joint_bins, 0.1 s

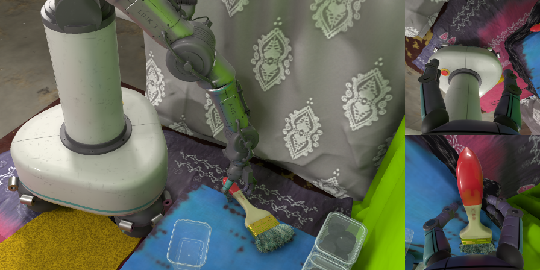R joints 52 15 14 30 -26 -20 -11, 301 -293 11, 4 -14 -99, 96 27 0, 39, tips 0 -26 96, 8 25 97, -8 25 97. L joints 90 -2 55 104 80 56 19, 224 -24 223, 0 0 -100, 0 -100 0, 83, tips 0 50 96, 8 -49 97, -8 -49 97. Torso joints 7. Camera 12 -887 780, 23 71 -67, 96 -26 5

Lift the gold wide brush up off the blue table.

127 128 128 127 128 128 128 121 128 128 128 128 128 128 128 128 128 128 128 128 128 128 128 128 255 128 128 128 128 128 128 128 128 128 128
